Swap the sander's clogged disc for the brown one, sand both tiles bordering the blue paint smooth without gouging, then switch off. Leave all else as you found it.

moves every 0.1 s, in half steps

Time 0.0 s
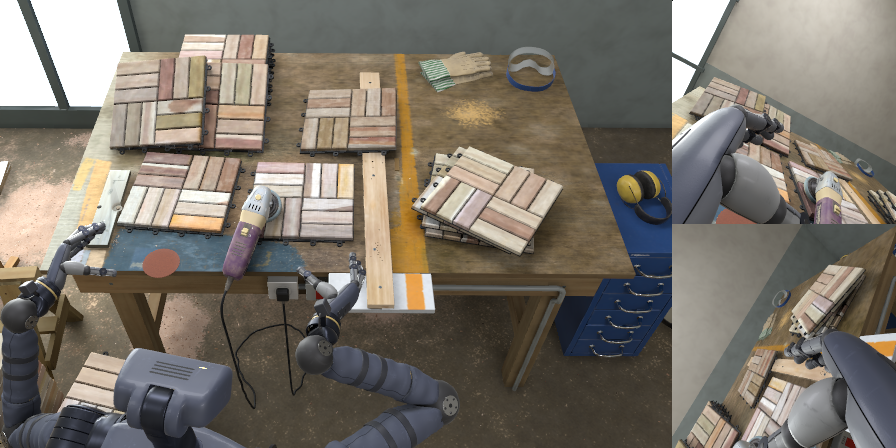C549 R495776462461506592592511538096t515488623i521606624m504606625r487607622l472604602e552819406 L369789483589519542534534412096t515512623i521394624m504394625r487393622l472396602e323861406

hold
R500498500 L500498500
R500492500e500492500 L500492500e500492500
R500484500e500484500 L500482500e500484500
R500476498e500476500 L500474498e500476498
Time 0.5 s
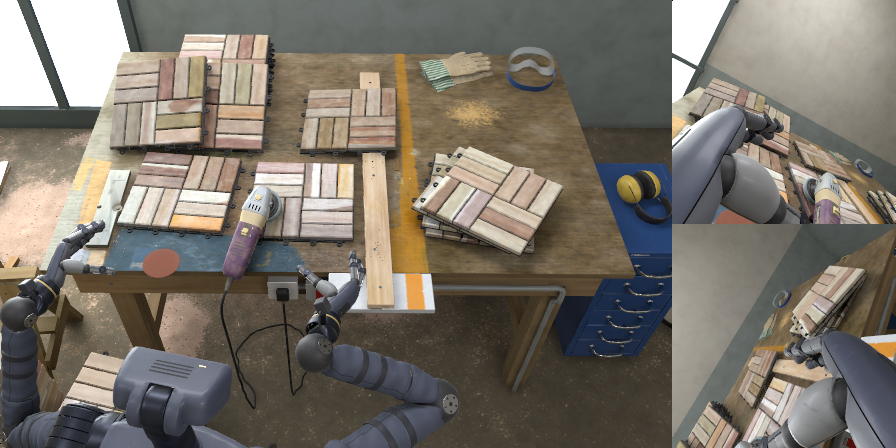C549 R495774462461506592592511538096t515488623i521606624m504606625r487607622l472604602e552817406 L369787483589519542534534412096t515512623i521394624m504394625r487393622l472396602e322859407

R500468498e500468500 L500468500e500468498
R500460500e500460500 L500462500e500462500
R500454500e500456502 L500456500e498456504
R500450500e497454506 L500448500e493452507
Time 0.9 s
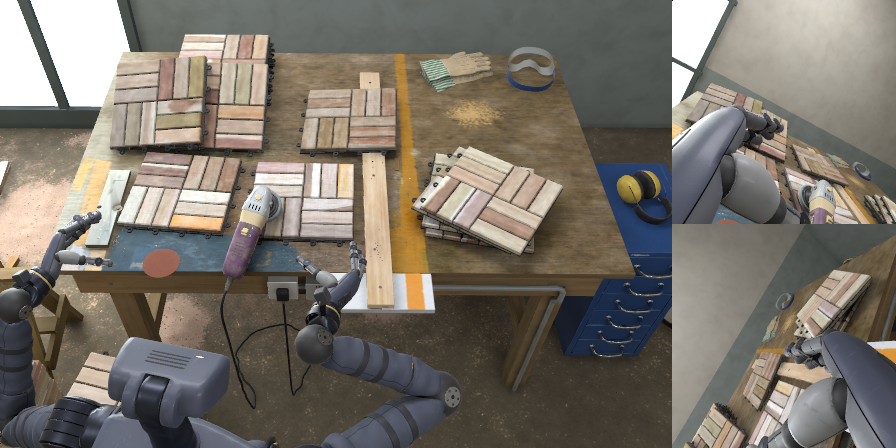C549 R495765462461506592592511538096t515488623i521606624m504606625r487607622l472604602e552809406 L369779483589519542534534412096t515512623i521394624m504394625r487393622l472396602e322851407

R500454500e498458504 L500454500e496456504
R500460500e500462500 L500462500e500462500
R500462500e500462500 L500462498e502464498
R500460500e500460500 L500460498e502460500
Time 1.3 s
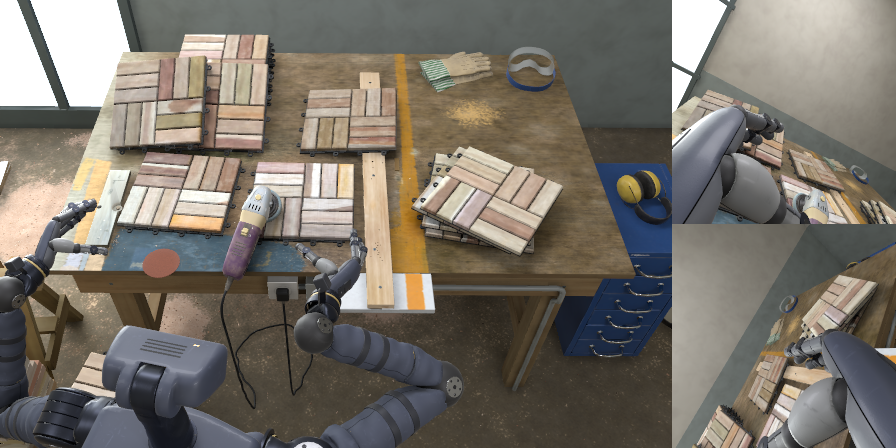C549 R495755462461506592592511538096t515488623i521606624m504606625r487607622l472604602e552800407 L369769483589519542534534412096t515512623i521394624m504394625r487393622l472396602e322842407

R500460500e500460500 L500460500e500460500
R500462500e500462498 L500462500e500462500
R500464500e500462498 L500464500e500462498
R500460498e500460500 L500460500e500460500
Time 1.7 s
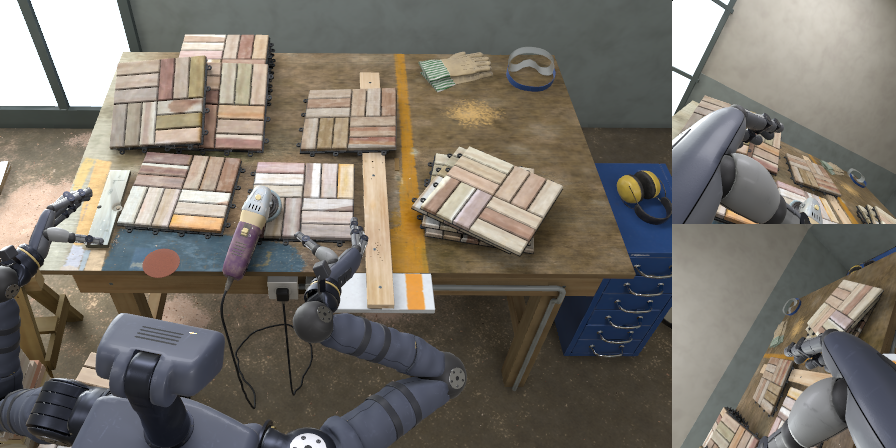C549 R495747462461506592592511538096t515488623i521606624m504606625r487607622l472604602e552791407 L369761483589519542534534412096t515512623i521394624m504394625r487393622l472396602e321833407

R500460498e500460500 L500460500e500460500
R500462500e500462500 L500462500e502462500
R500464500e500462498 L500462500e502462498
R500460500e500458500 L500458500e500458500
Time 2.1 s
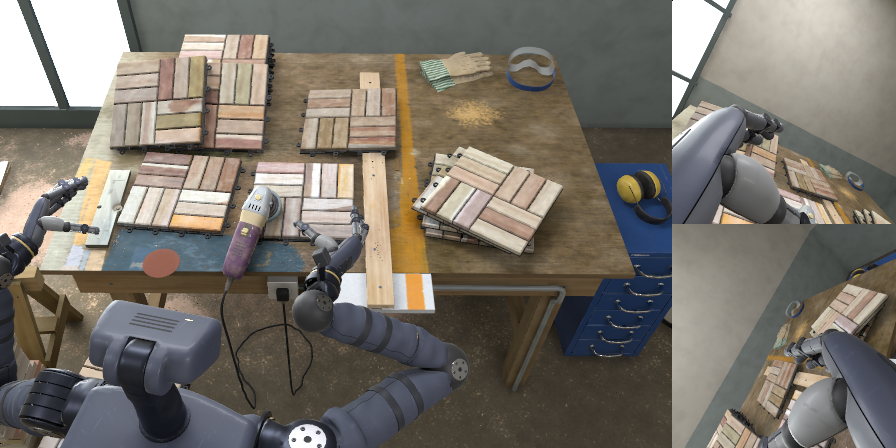C549 R495738462461506592592511538096t515488623i521606624m504606625r487607622l472604602e552782407 L369752483589519542534534412096t515512623i521394624m504394625r487393622l472396602e322824407

R500458500e500460500 L500460498e500460500
R500460500e500462500 L500462500e500462500
R500460500e500460500 L500460500e500460502
R500460500e500460500 L500460500e500460500
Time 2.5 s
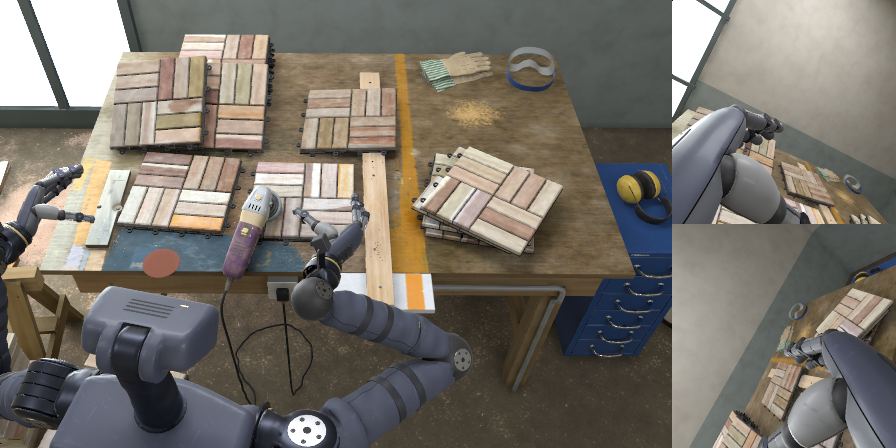C549 R495729462461506592592511538096t515488623i521606624m504606625r487607622l472604602e552773407 L369743483589519542534534412096t515512623i521394624m504394625r487393622l472396602e322815407

R500460500e500460500 L500458500e500460500
R500462498e500462500 L500460500e502462498
R500458498e500460500 L500458500e500458500
R500458500e500458500 L500458498e500458500
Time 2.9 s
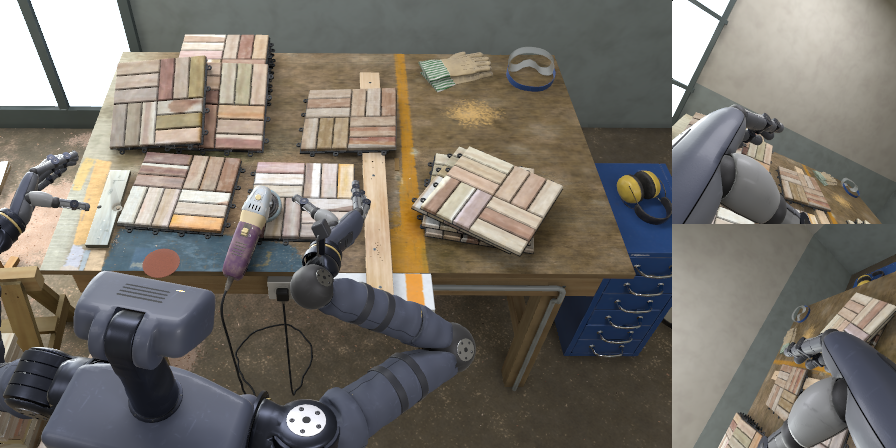C549 R495720462461506592592511538096t515488623i521606624m504606625r487607622l472604602e552764407 L369734483589519542534534412096t515512623i521394624m504394625r487393622l472396602e322806407

R500460500e500458500 L500460498e500460498
R500460500e500460500 L500462500e500460498
R500460500e500460500 L500460500e500460500
R500460500e500460500 L500460500e500460502
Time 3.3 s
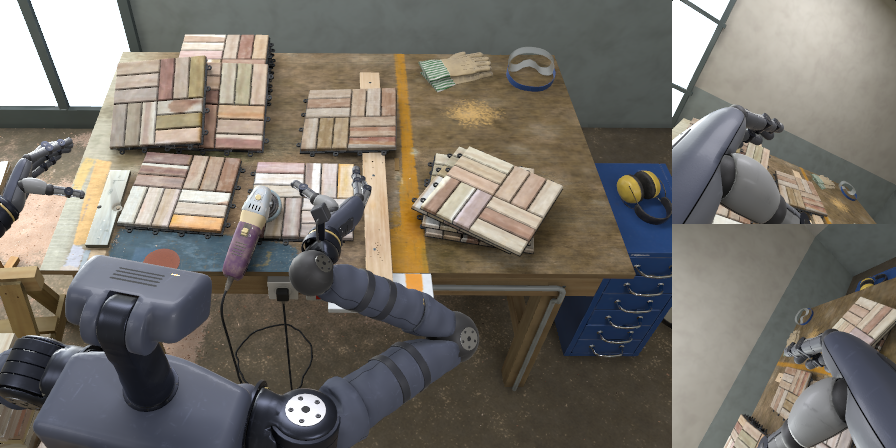C549 R495711462461506592592511538096t515488623i521606624m504606625r487607622l472604602e552755407 L369725482589519542534534412096t515512623i521394624m504394625r487393622l472396602e322797407

R500460500e500462500 L500460500e500462502
R500462500e500462500 L500462500e500462500
R500464500e500464498 L500464500e502464498
R500470498e503466494 L500470500e507468495
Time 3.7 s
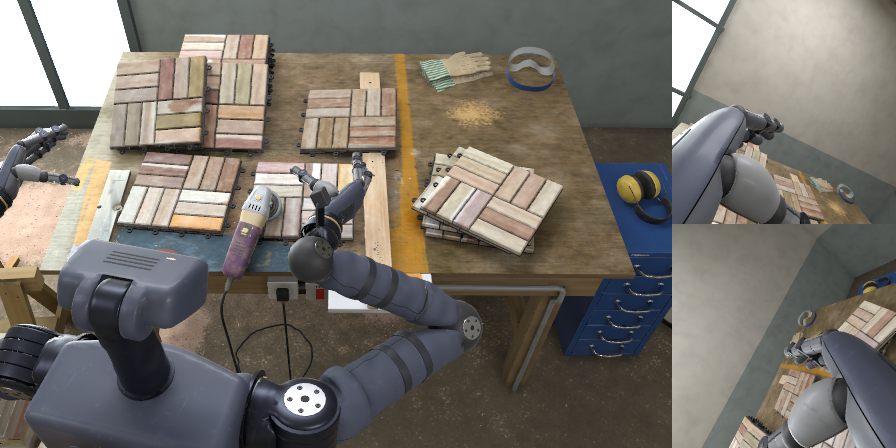C549 R495703462461506592592511538096t515488623i521606624m504606625r487607622l472604602e552747407 L369716483589519542534534412096t515512623i521394624m504394625r487393622l472396602e322789407

R500476498e503474492 L500476500e507476493
R500484500e502484496 L500484498e502484496
hold
hold
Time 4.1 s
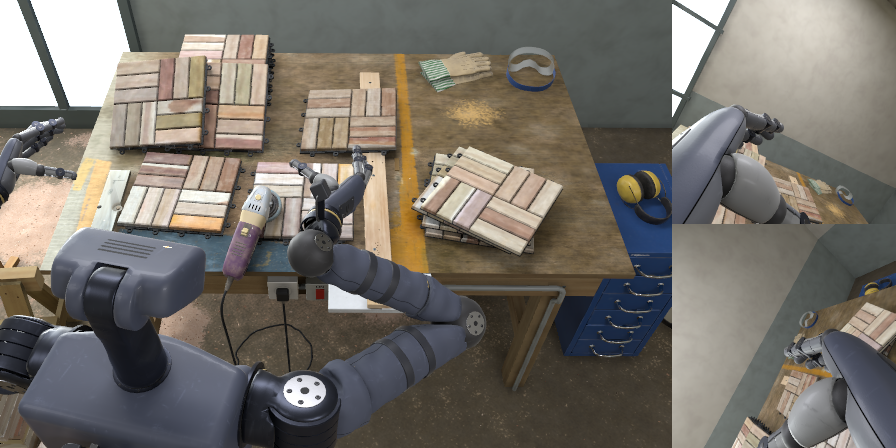C549 R495699462461506592592511538096t515488623i521606624m504606625r487607622l472604602e552743406 L369713482589519542534534412096t515512623i521394624m504394625r487393622l472396602e323785406

L500498502
hold
hold
hold
B500500495
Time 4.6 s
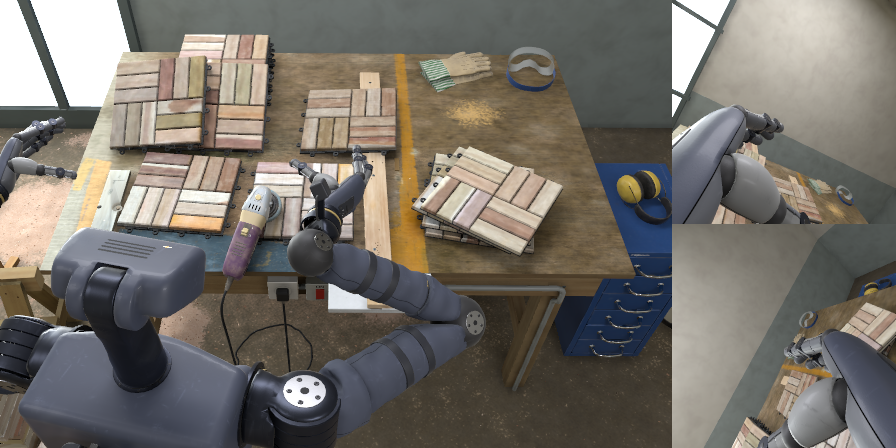C549 R495699462461506592592511538096t515488623i521606624m504606625r487607622l472604602e552743406 L369713483589519542534534412096t515512623i521394624m504394625r487393622l472396602e322785406

B500500484
B500500471
R504500498 L506498501 B500500459
R506500497 B500500448
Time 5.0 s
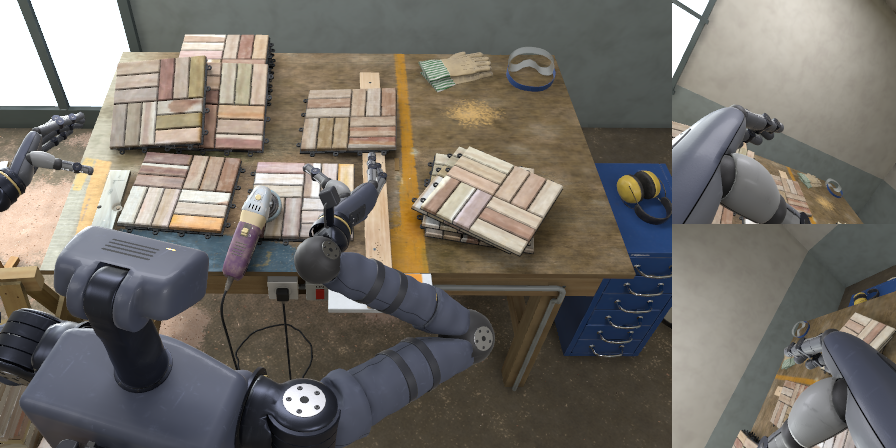C549 R503699457469506595595511531096t515488623i521606624m504606625r487607622l472604602e556743396 L380713487592519535527534410096t515512623i521394624m504394625r487393622l472396602e327785415

B500500439
B500500433
R500498498 B500500428
L502500498 B500500426
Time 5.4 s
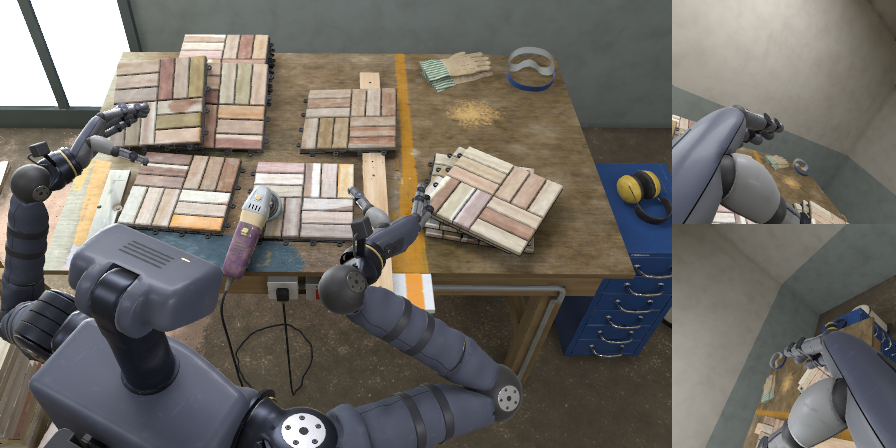C549 R524699439488506599599511511096t515488623i521606624m504606625r487607622l472604602e563743369 L408713494597519516508534406096t515512623i521394624m504394625r487393622l472396602e342785434

L502500498 B500500426
R502500498 B500500428
B500500432
B500500439
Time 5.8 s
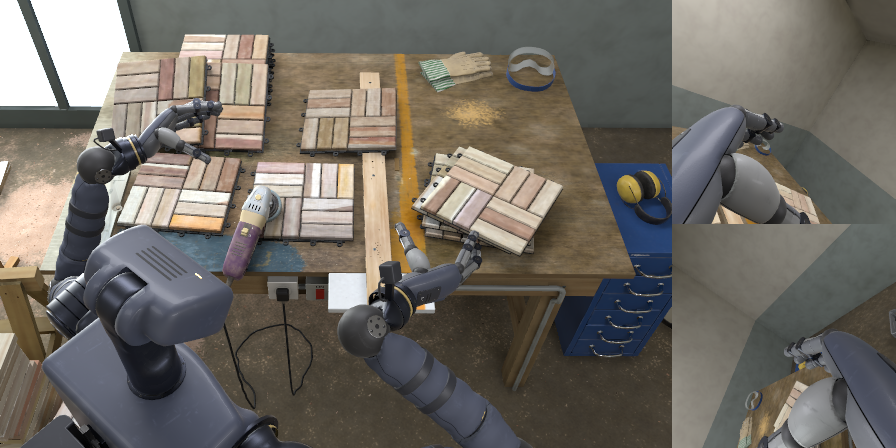C549 R541699416510506599599511489096t515488623i521606624m504606625r487607622l472604602e564743339 L441713495598519494487534407096t515512623i521394624m504394625r487393622l472396602e363785451

B500500448
R498500502 B500500459
L496500502 B500500471
R498498504 B500500483
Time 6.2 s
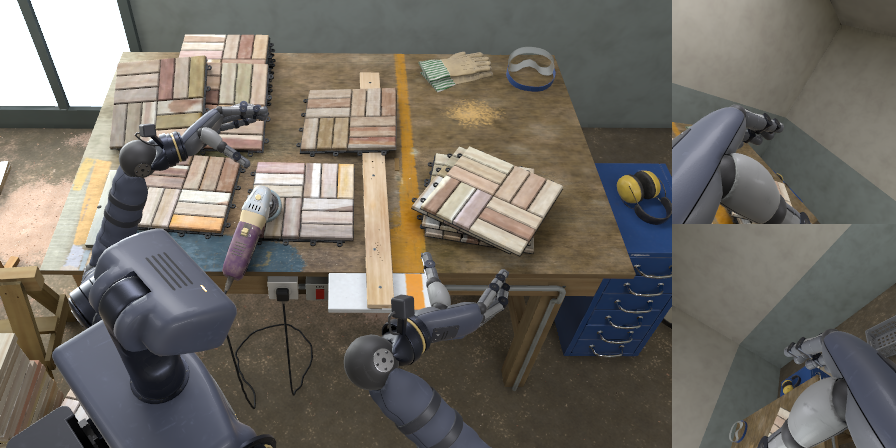C549 R549699401523506597597511476096t515488623i521606624m504606625r487607622l472604602e561743321 L460713492596519481475534409096t515512623i521394624m504394625r487393622l472396602e376785459

R498498504 L496500502 B501500494
B506500500
B514500501
B523500501
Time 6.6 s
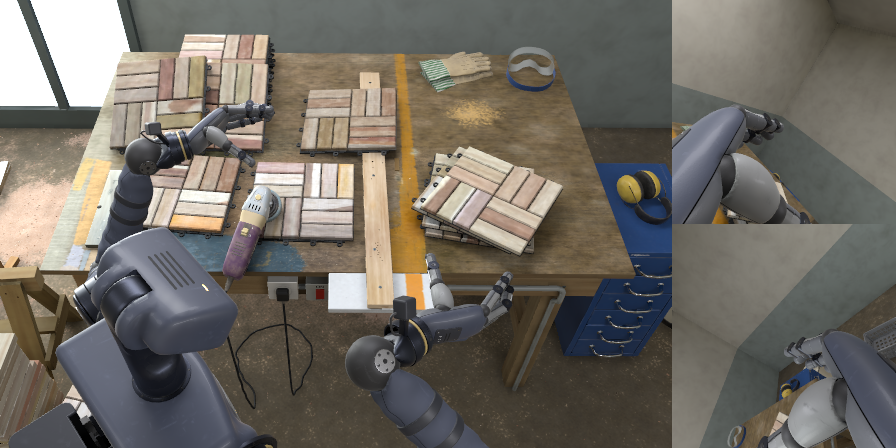C549 R550699401525506597596510475096t515488623i521606624m504606625r487607622l472604602e563743322 L462713493596519480475535410096t515512623i521394624m504394625r487393622l472396602e380785461

L507502505 B531500501
B538500501
B544500500
R500500502 B551500500
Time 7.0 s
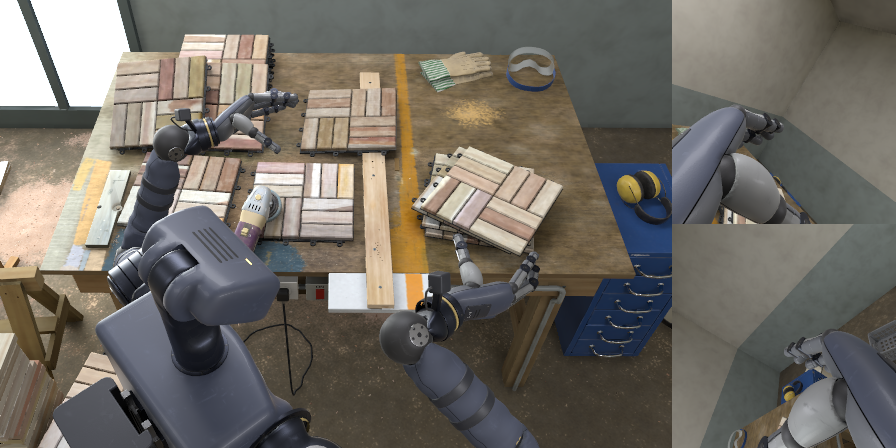C549 R563699412524506597596511475096t515488623i521606624m504606625r487607622l472604602e575743333 L475713504596519480475534410096t515512623i521394624m504394625r487393622l472396602e392785472

B556500501
B561500501
B565500500
B567500500
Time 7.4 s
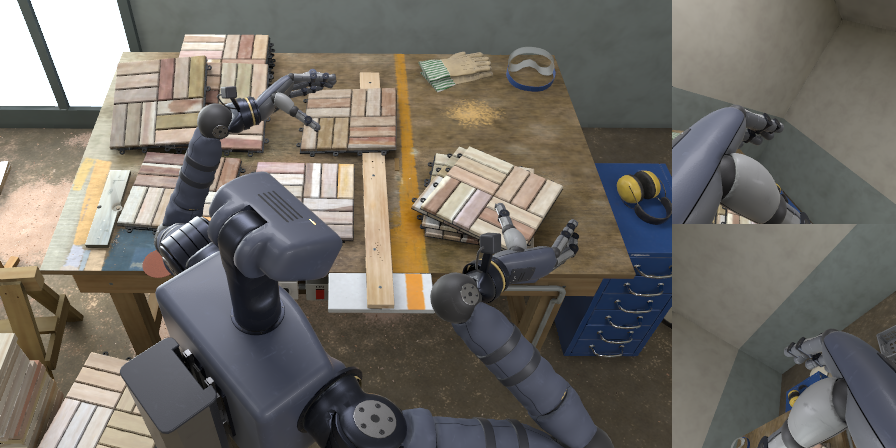C549 R583699430524506597596511475096t515488623i521606624m504606625r487607622l472604602e595743351 L495713522596519480475534410096t515512623i521394624m504394625r487393622l472396602e412785489

B568500501
B569500501
B569500500
B568500500
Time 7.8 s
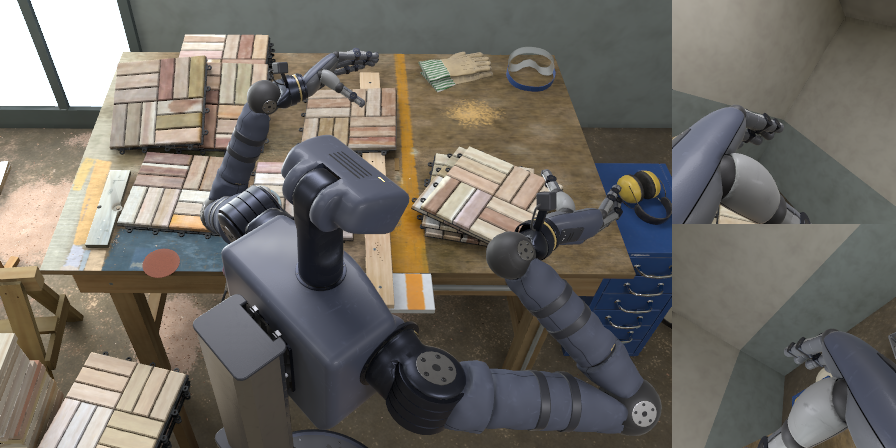C549 R606699450524506597596511475096t515488623i521606624m504606625r487607622l472604602e618743371 L518713542596519480475534410096t515512623i521394624m504394625r487393622l472396602e435785509

B566500501
B562500501
B557500500
B552500500
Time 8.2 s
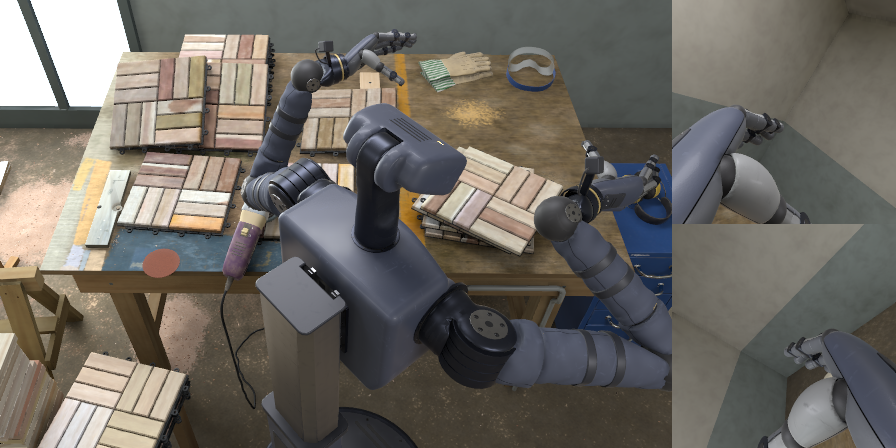C549 R628699469524507597596511476096t515488623i521606624m504606625r487607622l472604602e639743389 L539713560596519480475534409096t515512623i521394624m504394625r487393622l472396602e456785527

B546500500
B540500500
B533500500
B525500500
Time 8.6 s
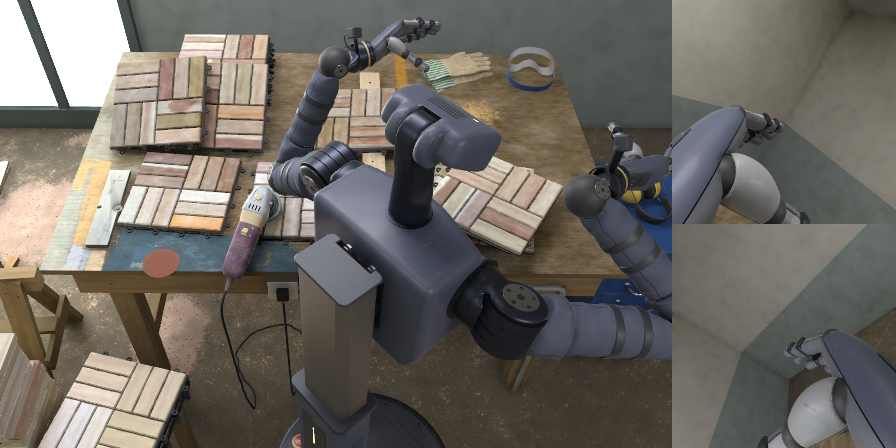C549 R641699480524507597596511476096t515488623i521606624m504606625r487607622l472604602e653743401 L553713572596519480475534409096t515512623i521394624m504394625r487393622l472396602e469785539

B516500500
B508500500
B502500503
B500500509
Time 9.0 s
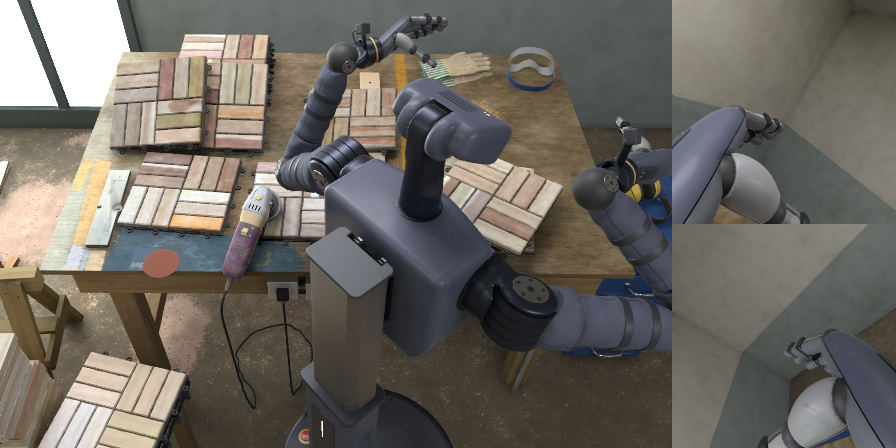C549 R645699483524506597596511476096t515488623i521606624m504606625r487607622l472604602e657743404 L556713575596519481475534409096t515512623i521394624m504394625r487393622l472396602e472785542

B500500517
B500500526
L500502504 B500500534
R498500504 B500500541
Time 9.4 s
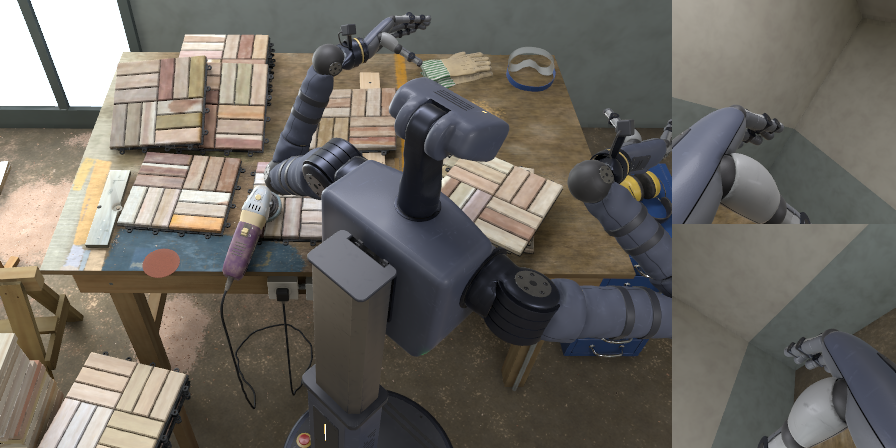C549 R641699492516506598598511483096t515488623i521606624m504606625r487607622l472604602e659743414 L545713577597519488482534408096t515512623i521394624m504394625r487393622l472396602e465785538

B500500548
B499500555
L498500500 B500500561
B500500567
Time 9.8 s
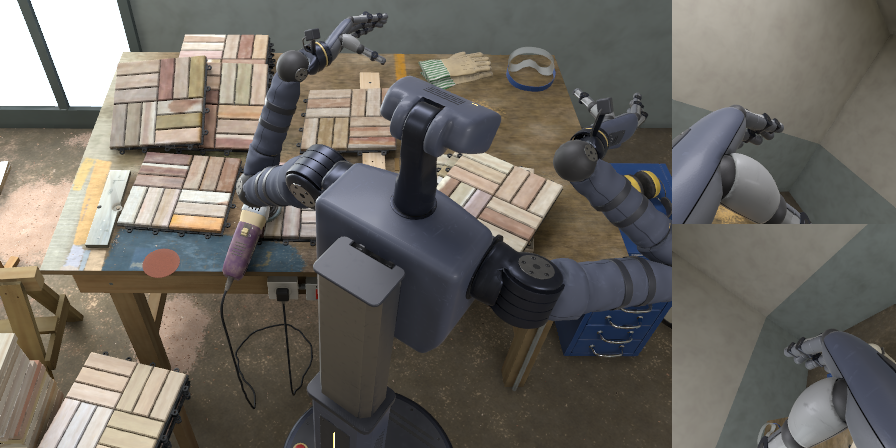C549 R629699510500506600599511499096t515488623i521606624m504606625r487607622l472604602e660743437 L521713578598519504497534406096t515512623i521394624m504394625r487393622l472396602e448785526

B500500571
L498500500 B500500575
R498498500 B500500578
B500500580
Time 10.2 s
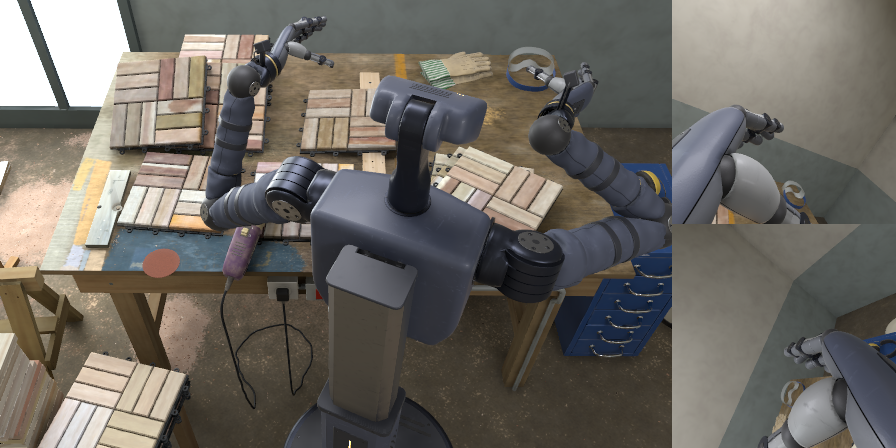C549 R609699532477506597597511522096t515488623i521606624m504606625r487607622l472604602e656743467 L488713573595519526519534408096t515512623i521394624m504394625r487393622l472396602e429785506

B500500581
B500500581
B500500581
R500500498 B500500579
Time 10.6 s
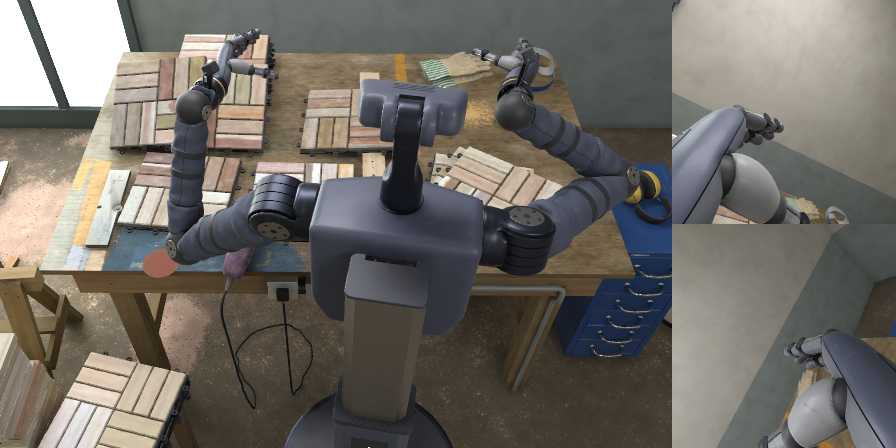C549 R582699550454506588588511545096t515488623i521606624m504606625r487607622l472604602e643743499 L454713560585519549541534415096t515512623i521394624m504394625r487393622l472396602e414785480

B500500577
B500500573
B500500570
B500500565
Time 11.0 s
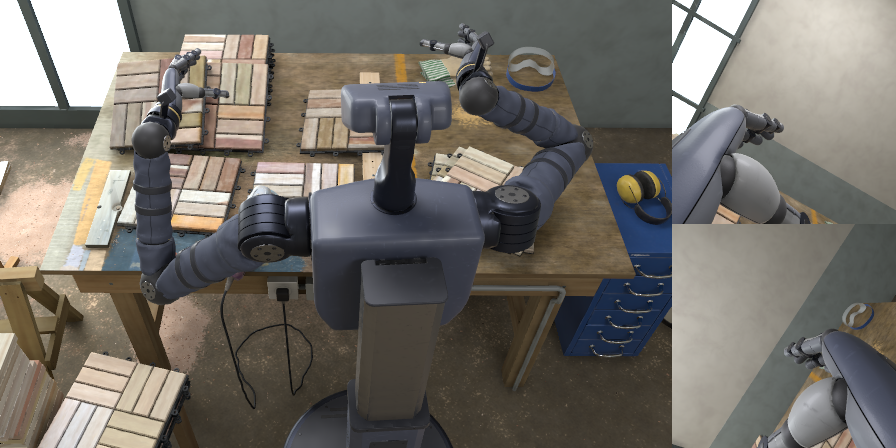C549 R554699560435506576576511564096t515488623i521606624m504606625r487607622l472604602e625743524 L428713540572519567559534427096t515512623i521394624m504394625r487393622l472396602e407785454

B500500559
B500500552
B500500546
B500500539
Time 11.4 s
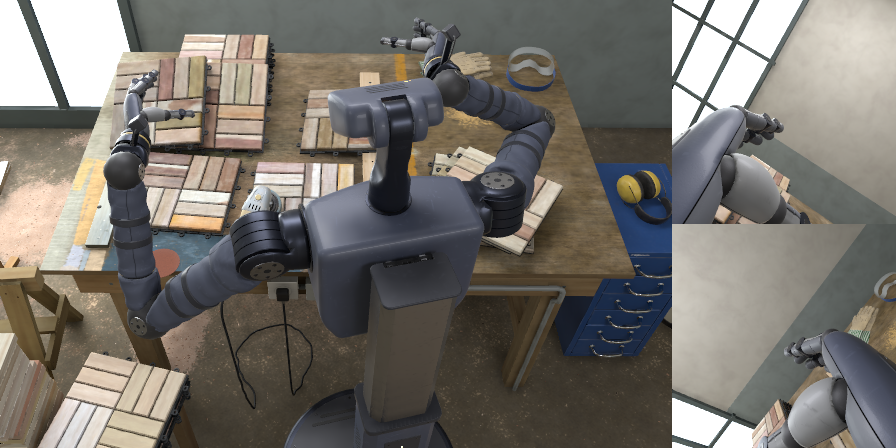C549 R532699563423506564564511576096t515488623i521606624m504606625r487607622l472604602e609743539 L411713523560519578570534438096t515512623i521394624m504394625r487393622l472396602e405785434

R504500500 L502500502 B500500531
B500500522
B500500514
R504500500 L504498502
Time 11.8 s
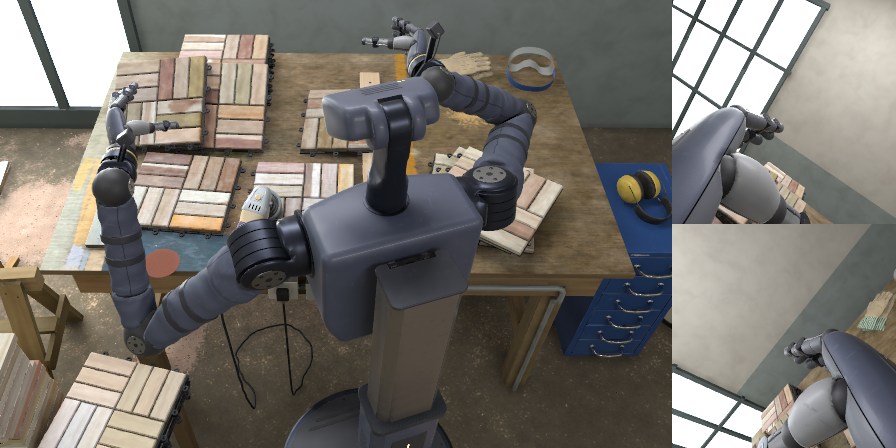C549 R523699563419506558558511580096t515488623i521606624m504606625r487607622l472604602e601743545 L405713514554519582575534443096t515512623i521394624m504394625r487393622l472396602e405785425

hold
hold
hold
hold
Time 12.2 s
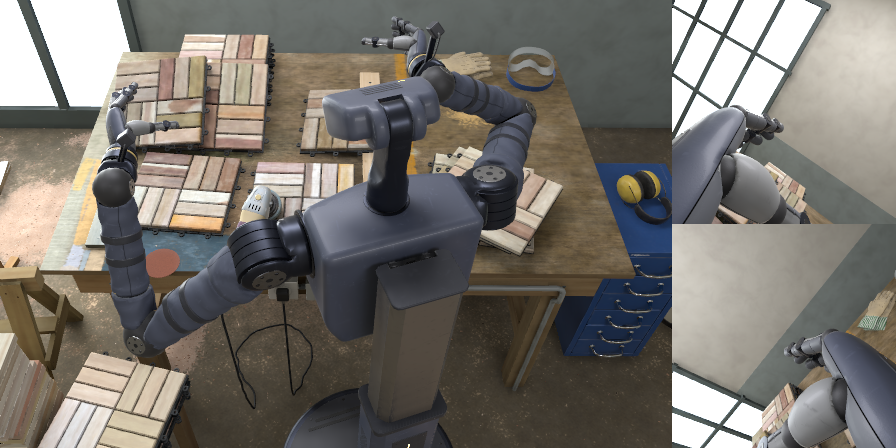C549 R523699563419506558558511581096t515488623i521606624m504606625r487607622l472604602e601743545 L405713514554519582575534443096t515512623i521394624m504394625r487393622l472396602e405785425

hold
hold
R500506504498498496500
R497516510495496487500
R494528515493494477500
